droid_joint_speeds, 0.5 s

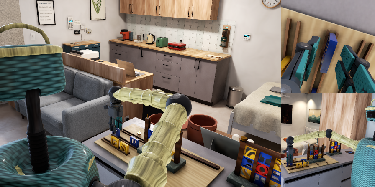R joints 104 19 70 77 107 79 -2, 870 2 78, 0 0 -100, 82 -57 0, 40. Torso joints 689. Base. Camera -429 -320 821, 93 12 -36, 15 -99 4

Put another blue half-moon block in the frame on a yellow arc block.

[0.00, 0.01, 0.00, 0.01, 0.00, 0.00, -0.02, 1.00, 0.000, 0.000, 0.000, 0.000]
